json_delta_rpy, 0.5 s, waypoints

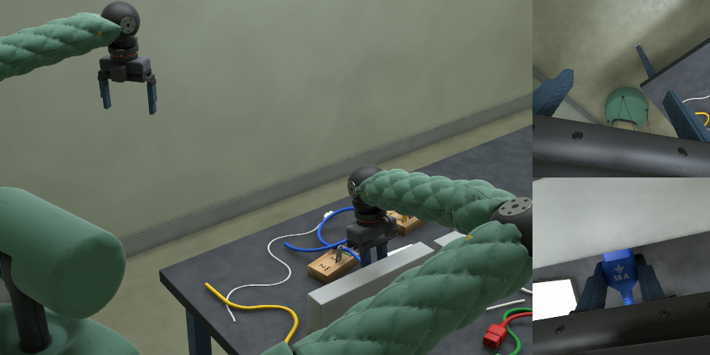R 759 -363 59, -13 -16 -98, -79 61 1, 33. L 865 267 344, 0 0 -100, 0 -100 0, 110. Camera -534 -517 1013, 83 26 -48, 29 -96 -1

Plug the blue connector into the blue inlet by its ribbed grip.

{"right": {"position": {"x": -11.7, "y": -13.9, "z": 0.7}, "rotation": {"roll": -0.4, "pitch": 0.2, "yaw": 0.0}, "grip": 0.21}, "left": {"position": {"x": 0.3, "y": 3.1, "z": -0.8}, "rotation": {"roll": 0.0, "pitch": 0.1, "yaw": 0.0}}}
